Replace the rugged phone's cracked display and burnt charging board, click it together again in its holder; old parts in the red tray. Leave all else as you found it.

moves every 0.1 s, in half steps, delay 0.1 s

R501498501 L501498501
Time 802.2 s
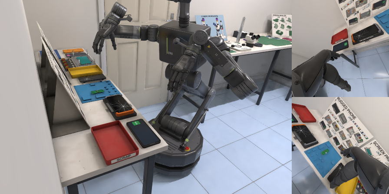C529 R452580526500600500435500424096t515488623i521606624m504606625r487607622l472604602e437570607 L543596462500600500565500576096t515512623i521394624m504394625r487393622l472396602e619594460

B501502499
B504508497
B507516493
B511524489
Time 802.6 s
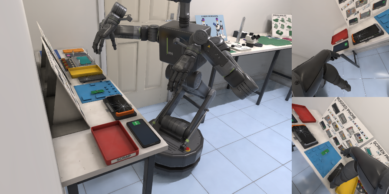C529 R452580526500600500435500424096t515488623i521606624m504606625r487607622l472604602e438570606 L543596460500600500565500576096t515512623i521394624m504394625r487393622l472396602e620594459

B515532486
B519539483
B522546480
B524551478
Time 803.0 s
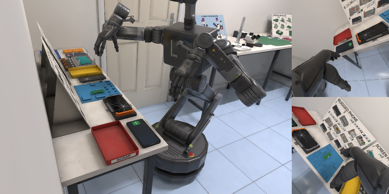C529 R456580516500600500432500427096t515488623i521606624m504606625r487607622l472604602e444570598 L544596447500600500568500573096t515512623i521394624m504394625r487393622l472396602e621594444

B527555476
B529558475
B530561474
B531564472
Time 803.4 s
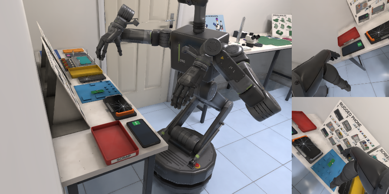C529 R461580502500600500427500431096t515488623i521606624m504606625r487607622l472604602e456570583 L544596427500600500573500569096t515512623i521394624m504394625r487393622l472396602e620594417

B531564472
B530563472
B530561473
B529560473
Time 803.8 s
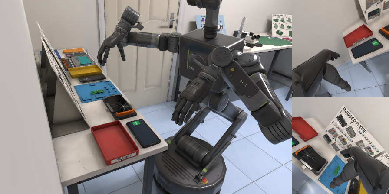C529 R467580481500600500421500439096t515488623i521606624m504606625r487607622l472604602e468570565 L543596399500600500579500561096t515512623i521394624m504394625r487393622l472396602e618594386

B527557475
B525553477
B523547480
B519540483
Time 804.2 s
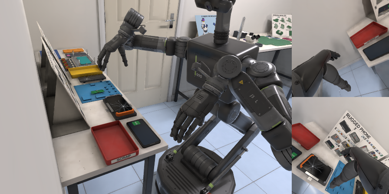C529 R470580466500600500417500444096t515488623i521606624m504606625r487607622l472604602e477570548 L540596379500600500583500556096t515512623i521394624m504394625r487393622l472396602e614594358

B516533486
B512525489
B509518492
B505511495
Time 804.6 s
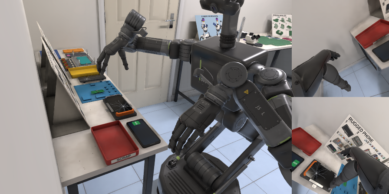C529 R472580456500600500415500448096t515488623i521606624m504606625r487607622l472604602e482570537 L538596366500600500585500553096t515512623i521394624m504394625r487393622l472396602e610594341

hold
hold
hold
hold
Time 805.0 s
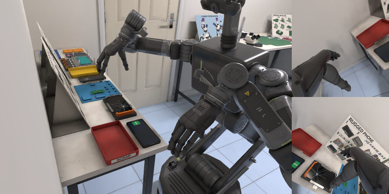C529 R472580454500600500414500448096t515488623i521606624m504606625r487607622l472604602e483570535 L537596364500600500586500552096t515512623i521394624m504394625r487393622l472396602e609594338

hold
E499501
E484511
E458530
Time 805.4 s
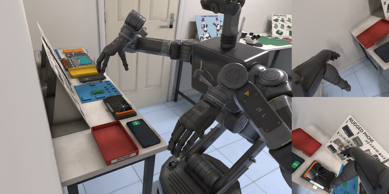C529 R472580454500600500414500448096t515488623i521606624m504606625r487607622l472604602e483570535 L537596364500600500586500552096t515512623i521394624m504394625r487393622l472396602e609594338

E433548
E424555
E437545
hold
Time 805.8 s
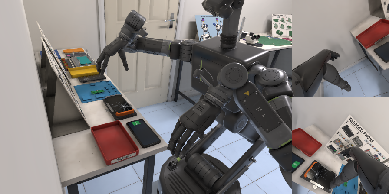C529 R472580454500600500414500448096t515488623i521606624m504606625r487607622l472604602e483570535 L537596364500600500586500552096t515512623i521394624m504394625r487393622l472396602e609594338

hold
hold
hold
hold
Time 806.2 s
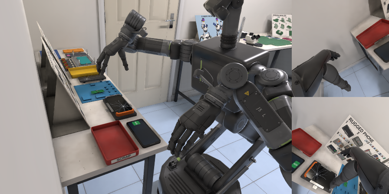C529 R472580454500600500414500448096t515488623i521606624m504606625r487607622l472604602e483570535 L537596364500600500586500552096t515512623i521394624m504394625r487393622l472396602e609594338

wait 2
R499508510 L507498493
R496518520 L514498479e535484491
R493536532500502500500 L523498464e565466486
R490548541 L528496450e586454485
R487562555500504500500 L531496446e585462493
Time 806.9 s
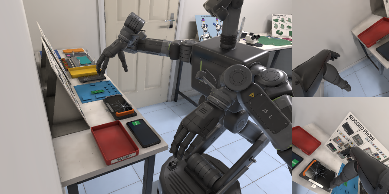C529 R471584457500600500414500449096t515488623i521606624m504606625r487607622l472604602e485573539 L539597360500600500586500552096t515512623i521394624m504394625r487393622l472396602e616591337

R484572563 L531496448
R484580565500504500500 L524498460
R485580561500504500500 L516500473
R488574549
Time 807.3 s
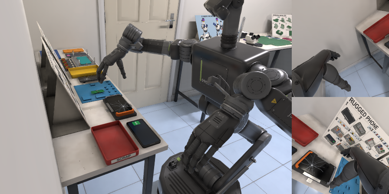C529 R468598469500600500413500451096t515488623i521606624m504606625r487607622l472604602e492577555 L545596350500600500586500552096t515512623i521394624m504394625r487393622l472396602e630585336

R491564535 L502498496
R496548520
R499530508
R502514500
